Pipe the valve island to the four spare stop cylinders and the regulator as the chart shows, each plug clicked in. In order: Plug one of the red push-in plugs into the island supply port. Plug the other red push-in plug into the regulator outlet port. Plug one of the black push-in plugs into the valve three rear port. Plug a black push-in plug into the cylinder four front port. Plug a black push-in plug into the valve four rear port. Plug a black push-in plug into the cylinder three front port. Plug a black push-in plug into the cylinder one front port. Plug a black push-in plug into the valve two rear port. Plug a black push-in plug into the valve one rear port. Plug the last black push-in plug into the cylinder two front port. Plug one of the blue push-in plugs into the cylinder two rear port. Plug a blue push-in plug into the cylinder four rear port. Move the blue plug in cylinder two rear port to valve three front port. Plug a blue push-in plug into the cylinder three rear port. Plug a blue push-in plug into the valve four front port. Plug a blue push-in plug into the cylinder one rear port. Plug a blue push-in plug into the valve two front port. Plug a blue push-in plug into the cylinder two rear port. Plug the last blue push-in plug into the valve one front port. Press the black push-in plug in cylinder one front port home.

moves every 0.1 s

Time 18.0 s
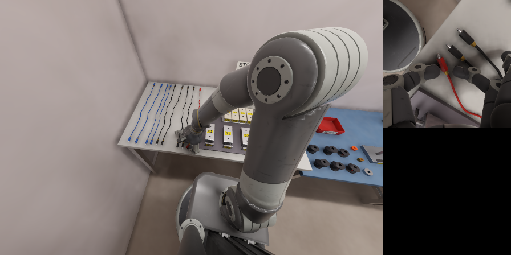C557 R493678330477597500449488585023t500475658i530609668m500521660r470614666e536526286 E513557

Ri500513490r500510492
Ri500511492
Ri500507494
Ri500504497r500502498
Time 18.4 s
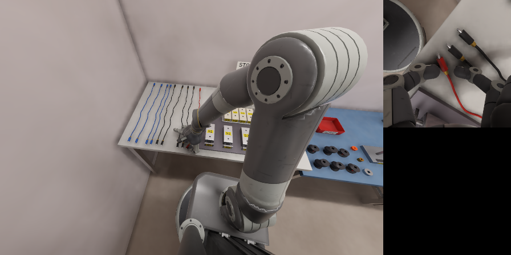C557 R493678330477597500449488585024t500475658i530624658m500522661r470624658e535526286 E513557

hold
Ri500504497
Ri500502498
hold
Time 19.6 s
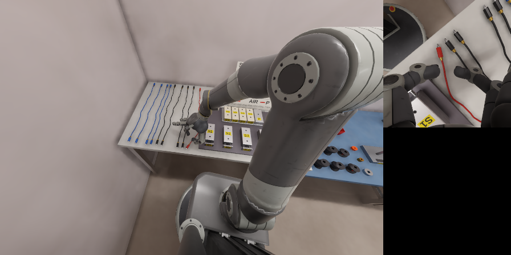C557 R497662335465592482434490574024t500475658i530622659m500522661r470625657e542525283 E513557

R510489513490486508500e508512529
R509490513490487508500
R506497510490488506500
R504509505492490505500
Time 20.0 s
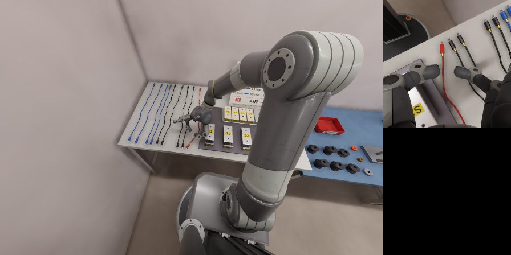C557 R500659339461584462421492561024t500475658i530622659m500522661r470625657e546531296 E513557

R500517500494493503500
R497518497497496502500
R497513496
R499506498500500500500
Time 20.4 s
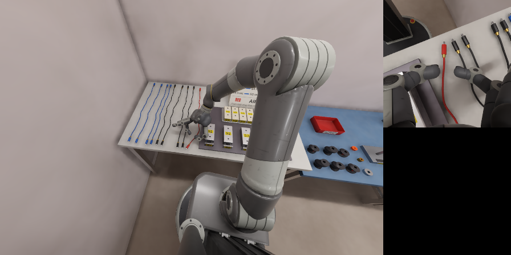C557 R499666338461581457419492557024t500475658i530622659m500522661r470625657e547536304 E513557

hold
hold
hold
R497504494500499500500
R493509488
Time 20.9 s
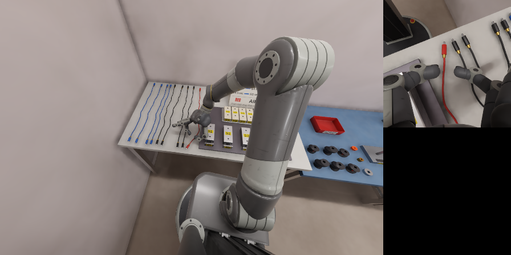C557 R499666337462581457418492557024t500475658i530622659m500522661r470625657e546536305 E513557

R489515484500498499500
R488519483500498499500
R491520486
R495518492500499500500
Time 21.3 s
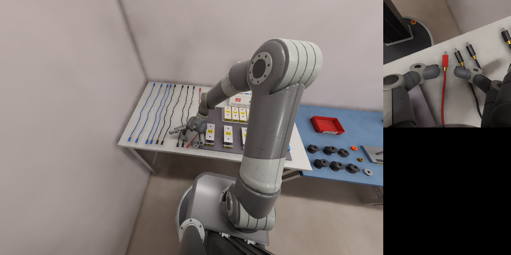C557 R495674330463582455417493555024t500475658i530622659m500522661r470625657e544538308 E513557

R498513496
R499508499
R500504499
hold
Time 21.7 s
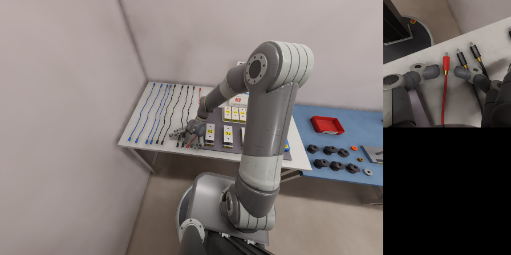C557 R494678330463582455417492555023t500476658i530622659m500522661r470625656e544540310 E513557

R500501500500500500500
Rt500504500i500503497m500495499
hold
Rt500504500m500494499
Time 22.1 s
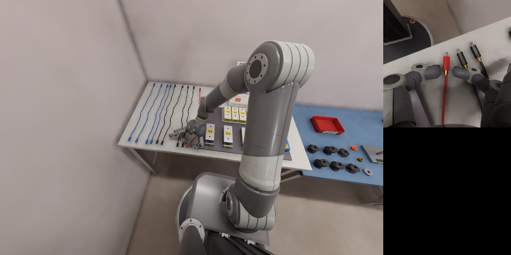C557 R494678329463582456417492555017t500478658i530622660m500519660r470625656e544540310 E513557

Rt500504500i500503497m500495500
Rm500495500
Rt500503500m500496500
Rt500503500m500495500
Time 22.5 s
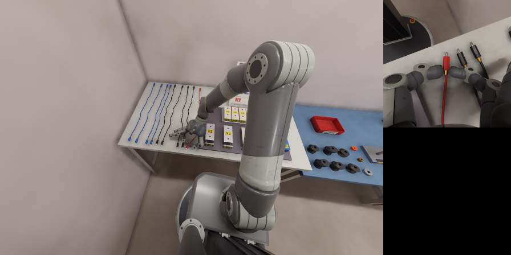C557 R494678329463582456417492555009t500481658i530621660m500513660r470625656e544540310 E513557

Rt500504500m500495500
Rt500504500m500495500
Rt500502498i500503497m500496497r500498501
R500500500i500502498m500495497r500496504
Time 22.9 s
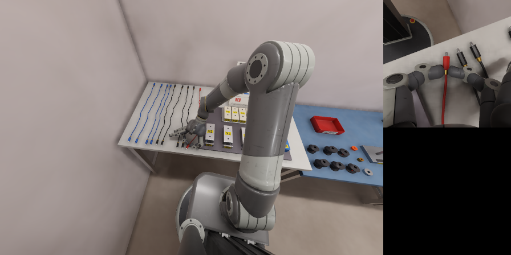C557 R494678330463582456417492555005t500483658i530621661m500512660r470625656e544540310 E513557

R500497500i500501499r500495505
R500492500t500504498i500501499m500494497r500494505
R500487499t500505498i500500499m500493496r500496504
R500484500i500499500m500492496r500497503
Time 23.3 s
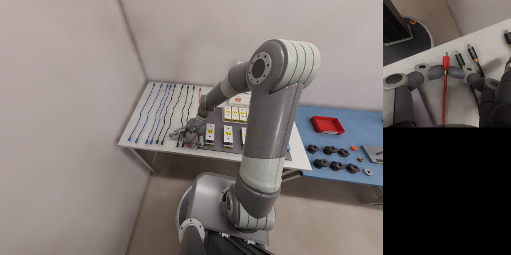C557 R494674329463582456417492555005t500483658i530617664m500511660r470620661e544538308 E513557

R500484500t500506498i500499501r500493505
R500487500t500506497i500499500m500491495r500494504
R500493500t500507497i500499500m500490495
R500498500t500507496i500498501m500489494r500501499
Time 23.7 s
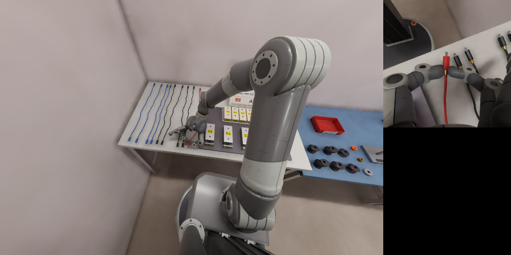C557 R494669329463582456417492555005t500483658i530613666m500511660r470609670e544536304 E513557

Ri500492505m500488493r500503498
hold
R501499500t500509495i500492505m500486492r500502498
R504493499i500492505r500500499
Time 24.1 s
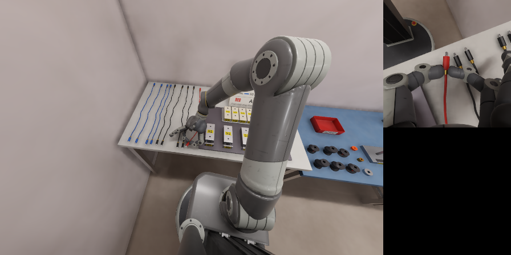C557 R494669329463582455417493555005t500483658i530606671m500511660r470608670e544536304 E513557

R509486498501499499500i500492504r500499500
R520479496503498497500
R530475493504498496500i500496502r500504498
R538473491504498496500t500510495i500496502m500484491
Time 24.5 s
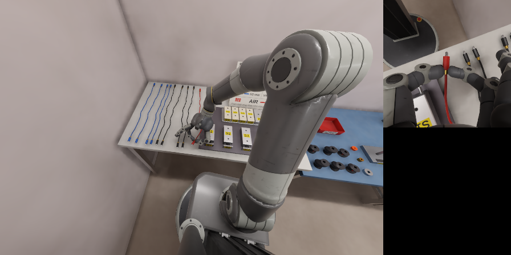C557 R504660327468585459415493552005t500483658i530598675m500511660r470605672e546529293 E513557

R543474491504497495500t500511494m500482489
R545475492504496495500t500512493i500498501m500481488
R546476492505496495500i500501499m500480487
R547478494505496494500t500513492i500503498r500501499
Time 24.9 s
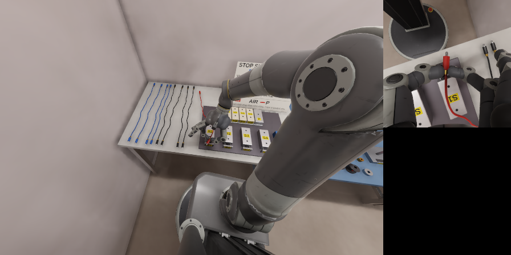C557 R524649324475590465412495548005t500483658i530596676m500511661r470608670e547522276 E513557

R548480499506496493500i500504498m500479486r500501499
R548484507508496493500t500514492i500504498m500478486
R547488514509496493500t500514491m500477485r500499500
R544494522510496492500t500515491i500502499r500498501
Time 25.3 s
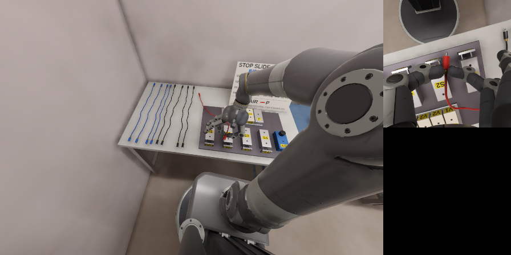C557 R545643329486596476409497542005t500483659i530600674m500511661r470608670e546520265 E513557

R541500530511496492500m500476484r500497502
R536506536512496493500t500516490i500500501m500476483r500495503
R532509539513496493500
R531509540513496494500t500517489i500498501m500474482r500497501
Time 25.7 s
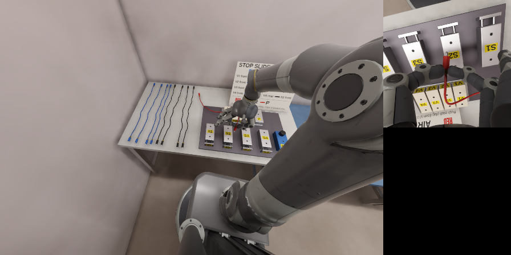C557 R560645344496600493407499537005t500483659i530601674m500511661r470603673e549520268 E513557

R533508539514496495500i500499500m500474481r500498501
R536506538514496496500m500473481r500497501
R538504535514496497500t500518488i500498501m500473480r500495502
R540501533515495498500
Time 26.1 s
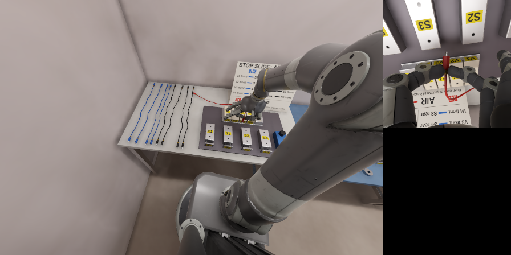C557 R576648361500599512405496530005t500483659i530599674m500511661r470599674e553522274 E513557

R543500530515495498500i500496502m500471479r500496502
R545497528515496499500
R546497526515495500500
R547498525515495500500
